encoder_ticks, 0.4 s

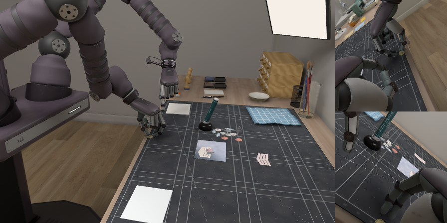R joints -25 63 18 123 -128 58 141, 457 198 22, 10 2 -99, 98 17 10, 16, tips 15 26 139, 24 57 140, 6 58 140, -9 33 70, -22 32 62. L joints 54 25 27 108 11 47 -109, 443 393 75, 0 0 -100, -34 94 0, 0, tips 32 -82 98, 22 -121 137, 5 -32 67, -9 -30 61, -22 -31 56. Torso joints 507. Camera 828 -732 509, -29 88 -37, 95 32 2
1761,2760,2254,3443,590,2707,3656,16,15,26,139,24,57,140,6,58,140,-9,33,70,-22,32,62,2662,2336,2356,3276,2170,2579,805,0,32,-82,98,22,-121,137,5,-32,67,-9,-30,61,-22,-31,56,507

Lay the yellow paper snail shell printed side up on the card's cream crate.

1760,2771,2251,3442,578,2715,3668,16,15,26,139,24,58,141,6,58,141,-9,33,70,-22,32,62,2662,2336,2356,3276,2170,2579,805,0,32,-82,98,22,-121,137,5,-32,67,-9,-30,61,-22,-31,56,507
